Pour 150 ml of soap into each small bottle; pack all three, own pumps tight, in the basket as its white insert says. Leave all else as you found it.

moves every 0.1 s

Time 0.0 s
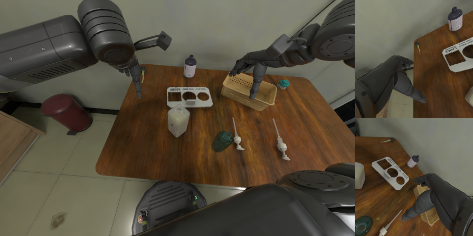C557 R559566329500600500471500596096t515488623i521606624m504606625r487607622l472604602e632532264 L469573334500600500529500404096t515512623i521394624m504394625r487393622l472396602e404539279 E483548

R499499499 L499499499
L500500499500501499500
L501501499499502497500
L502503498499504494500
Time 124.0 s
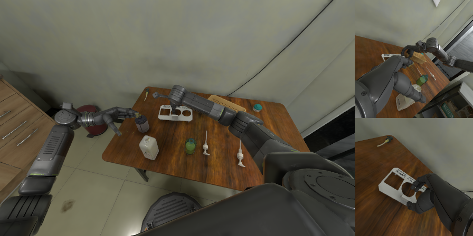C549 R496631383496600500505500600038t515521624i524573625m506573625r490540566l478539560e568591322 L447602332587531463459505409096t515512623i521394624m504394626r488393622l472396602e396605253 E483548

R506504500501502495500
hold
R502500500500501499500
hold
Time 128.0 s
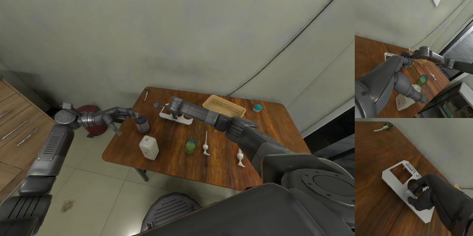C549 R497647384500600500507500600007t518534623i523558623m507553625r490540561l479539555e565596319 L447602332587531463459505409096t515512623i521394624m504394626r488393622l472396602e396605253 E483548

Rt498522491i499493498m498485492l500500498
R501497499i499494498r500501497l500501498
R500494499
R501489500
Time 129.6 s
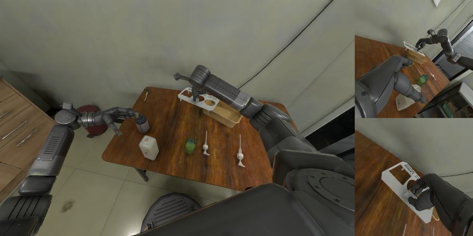C549 R530611387500600500533500594006t516534623i523558623m505553625r490543556l478542551e585582321 L447602332587531463459505409096t515512623i521394624m504394626r488393622l472396602e396605252 E483548

R554498503500511499500e530493487
R554501503500512500500e528495486
R553505503500512500500e527495485
R551510503500511499500
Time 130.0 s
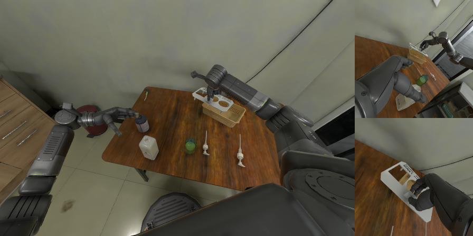C549 R551612389500600500547500588006t516534623i523558623m505553625r490543556l478542551e597579315 L447602332587531463459505409096t515512623i521394624m504394626r488393622l472396602e396605253 E483548

R550515503500511499500
R545519502500511500500
R538520502501510500500t496520492m500484490
R528517501501508499500
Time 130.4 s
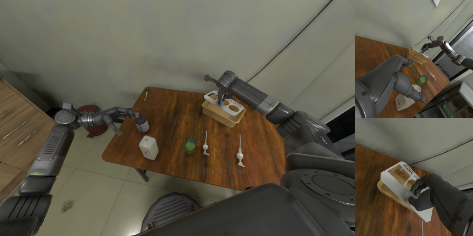C549 R569621390500600500560500580007t516534623i523558623m506553626r490543556l478542551e604579309 L447602332587531463459505409096t515512623i521394624m504394626r488393622l472396602e395605253 E483548

R519511500500505499500
R511505500500503500500
R505502499
hold
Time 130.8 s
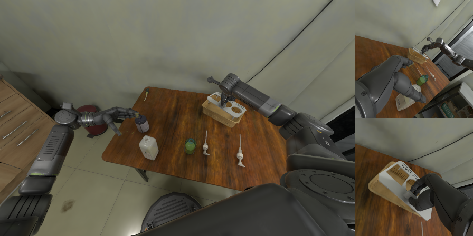C549 R573624390500600500563500578007t515534623i523557623m506554626r490543556l478542551e606579308 L447602332587531463459505409096t515512623i521394624m504394626r488393622l472396602e395605253 E483548

hold
R499498499
hold
hold
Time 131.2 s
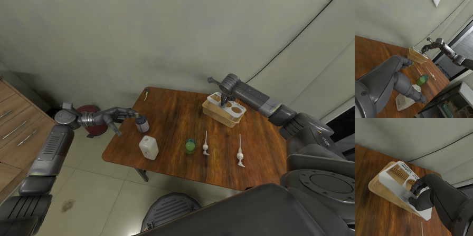C549 R573624390500600500563500578007t515534623i523557623m506554626r490543556l478542551e606580307 L447602332587531463459505409096t515512623i521394624m504394626r488393622l472396602e395605253 E483548

hold
hold
R498497499
hold
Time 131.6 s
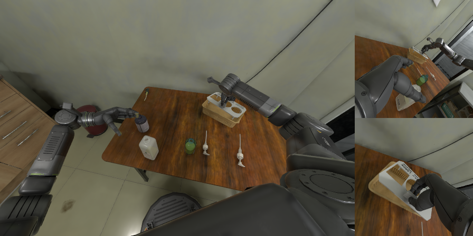C549 R573623390500600500563500578007t515534623i523557623m506554626r490543556l478542551e606580308 L447602332587531463459505409096t515512623i521394624m504394626r488393622l472396602e395605253 E483548

hold
hold
R500499499501499499500
R500500499501498499500
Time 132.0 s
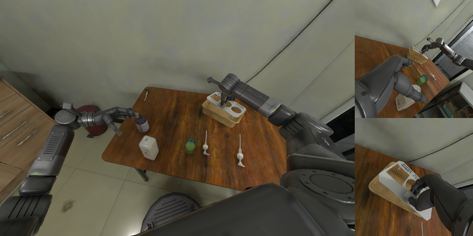C549 R573623391501600500562499579007t515534623i523557623m506554626r490543556l478542551e606580308 L447602332587531463459505409096t515512623i521394624m504394626r488393622l472396602e395605253 E483548

R500501500501496498500
R500502500501494498500
R501503501502493497500
R501504501502492496500
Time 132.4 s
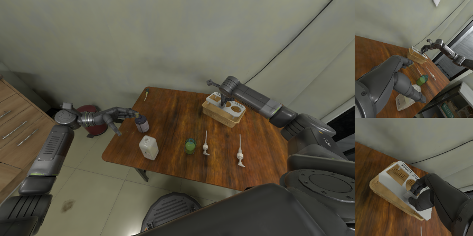C549 R573625391504600502555496583007t515534623i523557623m506554626r490543556l478542551e607580307 L447602332587531463459505409096t515512623i521394624m504394626r488393622l472396602e395605253 E483548

R501507501502493497500
R501511501502494498500t495520492m498482489
R501513500
R500513499501498499500
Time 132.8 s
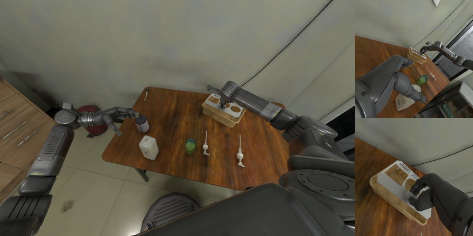C549 R574630392506600504549493587007t514533623i523556623m507554626r490543556l478542551e607581305 L447602332587531463459505409096t515512623i521394624m504394626r488393622l472396602e395605253 E483548

R499510499
R499506499t497520492i499495498
R499502499
R500500499
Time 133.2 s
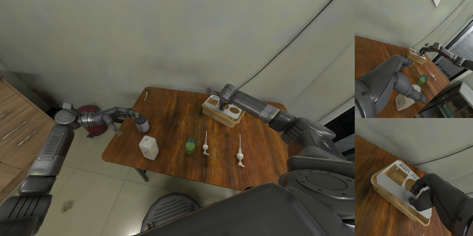C549 R574633392506600505548493587007t514533623i522556623m507554626r490543556l478542551e607582305 L447602332587531463459505409096t515512623i521394624m504394626r488393622l472396602e395605253 E483548

hold
hold
hold
hold
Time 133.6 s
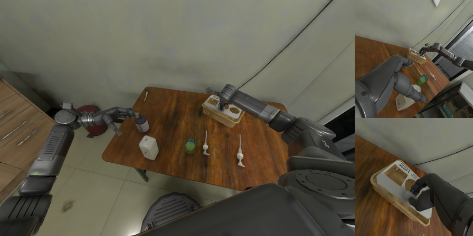C549 R574633392506600505549493587007t514533623i522556623m507554626r490543556l478542551e607582305 L447602332587531463459505409096t515512623i521394624m504394626r488393622l472396602e395605253 E483548

R500497500500501499500
R500497500500503499500
R500497500500504500500
R500497500500504500500
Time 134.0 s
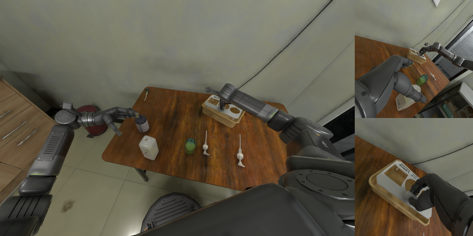C549 R574633393507600504552493585007t514533623i522556623m507554626r490543556l478542551e606582305 L447602332587531463459505409096t515512623i521394624m504394626r488393622l472396602e395605253 E483548

R500497500500504500500
R500497500
R500497499500502500500
hold
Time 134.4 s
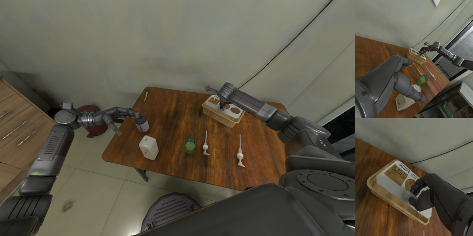C549 R574632393507600504555493583007t514533623i522556623m507553626r490543556l478542551e605582306 L447602332587531463459505409096t515512623i521394624m504394626r488393622l472396602e395605253 E483548

hold
hold
hold
hold
